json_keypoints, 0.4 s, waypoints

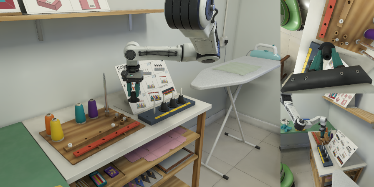R 659 -291 969, 0 0 -100, 98 18 0, 31. Base. Camera 176 641 1396, 40 -84 -38, -91 -42 -2
{"arm": {"points": [658.9, -290.9, 1089.4, 634.2, -295.6, 969.4, 683.9, -286.4, 969.4]}, "base": [0.0, 0.0, 0.000]}

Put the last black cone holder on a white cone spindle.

{"arm": {"points": [582.5, -386.2, 1091.8, 559.6, -390.2, 971.9, 604.4, -381.9, 971.7]}}
